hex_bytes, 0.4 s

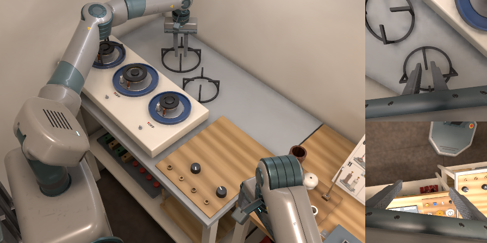R 174 861 378, 0 100 0, -44 0 90, 128. L -9 1066 1273, -1 100 0, -100 -1 4, 25. Base. Camera 1135, 0 77 64, 100 0 0

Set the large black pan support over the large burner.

800800800800800800000801801837800800800CE0800800800
